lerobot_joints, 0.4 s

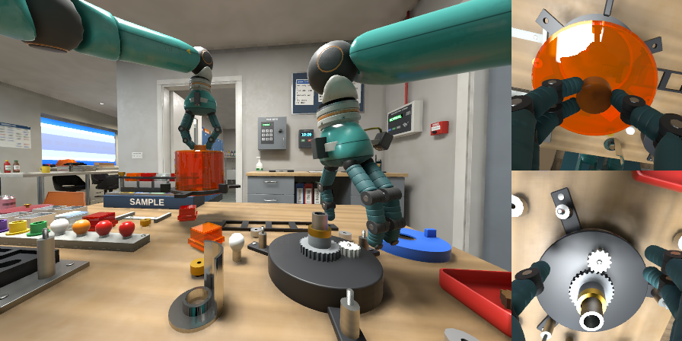R joints 113 40 -74 95 93 -98 -128, 482 -31 79, 3 -13 -99, -89 -46 4, 92, tips 0 -55 146, 12 54 147, -12 54 147. L joints 126 66 -84 57 -75 103 -48, 609 332 226, 0 0 -100, 37 -93 0, 25, tips 0 21 145, 12 -21 146, -12 -23 147. Torso joints 413. Base. Camera 186 28 164, 95 31 -3, 31 -95 0
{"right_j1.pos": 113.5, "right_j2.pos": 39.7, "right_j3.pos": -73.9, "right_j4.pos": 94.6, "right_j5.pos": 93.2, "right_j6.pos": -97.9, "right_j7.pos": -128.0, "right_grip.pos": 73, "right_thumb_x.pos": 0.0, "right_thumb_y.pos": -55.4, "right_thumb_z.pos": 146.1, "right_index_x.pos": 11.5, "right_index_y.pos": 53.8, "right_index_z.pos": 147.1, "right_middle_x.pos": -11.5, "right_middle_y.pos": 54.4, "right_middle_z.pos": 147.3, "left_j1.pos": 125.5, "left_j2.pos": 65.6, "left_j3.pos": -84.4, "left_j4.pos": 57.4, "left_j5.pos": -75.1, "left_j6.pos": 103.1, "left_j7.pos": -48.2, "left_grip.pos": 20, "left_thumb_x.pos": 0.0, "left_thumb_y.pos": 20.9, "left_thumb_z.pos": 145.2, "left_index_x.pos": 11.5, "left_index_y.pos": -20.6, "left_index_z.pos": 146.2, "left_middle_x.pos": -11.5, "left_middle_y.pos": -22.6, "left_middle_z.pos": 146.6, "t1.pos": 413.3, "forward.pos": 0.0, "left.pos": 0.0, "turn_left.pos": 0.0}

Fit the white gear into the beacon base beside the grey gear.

{"right_j1.pos": 112.7, "right_j2.pos": 42.3, "right_j3.pos": -73.2, "right_j4.pos": 93.0, "right_j5.pos": 93.0, "right_j6.pos": -97.6, "right_j7.pos": -129.9, "right_grip.pos": 100, "right_thumb_x.pos": 0.0, "right_thumb_y.pos": -75.1, "right_thumb_z.pos": 146.3, "right_index_x.pos": 11.5, "right_index_y.pos": 74.3, "right_index_z.pos": 146.3, "right_middle_x.pos": -11.5, "right_middle_y.pos": 73.4, "right_middle_z.pos": 146.3, "left_j1.pos": 125.6, "left_j2.pos": 65.6, "left_j3.pos": -84.4, "left_j4.pos": 57.4, "left_j5.pos": -75.1, "left_j6.pos": 103.2, "left_j7.pos": -48.2, "left_grip.pos": 8, "left_thumb_x.pos": 0.0, "left_thumb_y.pos": 1.8, "left_thumb_z.pos": 137.3, "left_index_x.pos": 11.5, "left_index_y.pos": -5.2, "left_index_z.pos": 140.9, "left_middle_x.pos": -11.5, "left_middle_y.pos": -6.1, "left_middle_z.pos": 141.3, "t1.pos": 413.4, "forward.pos": 0.0, "left.pos": 0.1, "turn_left.pos": 0.0}
